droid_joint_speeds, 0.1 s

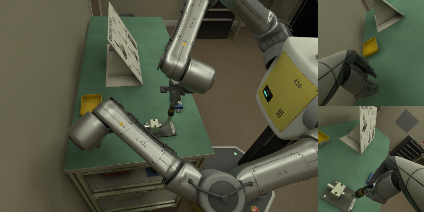R joints 125 24 -111 86 -63 96 -26, 521 0 176, -1 0 -100, 10 -99 0, 0, tips 17 39 133, 17 63 135, 7 48 72, -11 45 63. L joints 70 32 -42 66 82 -73 -27, 799 104 77, 0 0 -100, -42 91 0, 17, tips 15 -32 134, 25 -65 135, 8 -66 135, -11 -47 60. Torso joints 652. Base. Camera 637 488 688, -9 -67 -74, -100 5 8

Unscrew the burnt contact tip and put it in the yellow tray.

[0.09, 0.45, 0.27, 0.87, -1.03, -0.72, -1.32, 1.00, 0.000, 0.000, 0.000, 0.000, 0.000, 0.000, 0.000, 0.000, -0.010, 0.000, 0.000, 0.000, 0.01, -0.01, 0.00, -0.03, 0.00, 0.00, -0.01, 0.98, 0.000, 0.000, 0.000, 0.000, 0.000, 0.000, 0.000, 0.000, 0.000, 0.000, 0.000, 0.000, -0.003, 0.000, 0.000, 0.00]
